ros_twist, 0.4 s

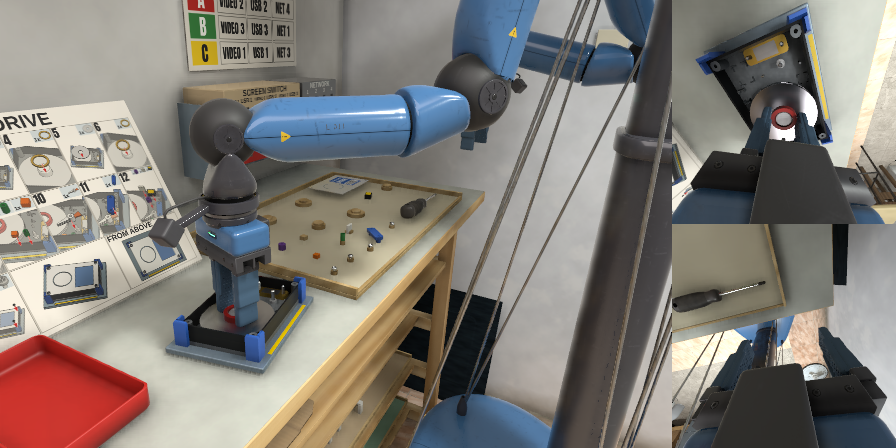R 220 -226 152, 0 0 -100, -6 -100 0, 94. L 332 501 42, 0 0 -100, -95 31 0, 35. Base. Camera -31 899 360, 45 -82 -36, -87 -49 2

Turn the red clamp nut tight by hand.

right_twist: {linear: {x: 0.000, y: 0.000, z: 0.000}, angular: {x: 0.00, y: 0.00, z: 0.00}}
right_gripper: {position: 0.094}
left_twist: {linear: {x: 0.001, y: 0.000, z: 0.000}, angular: {x: 0.00, y: 0.00, z: -0.02}}
left_gripper: {position: 0.050}
cmd_vel: {linear: {x: 0.000, y: 0.000}, angular: {z: 0.000}}
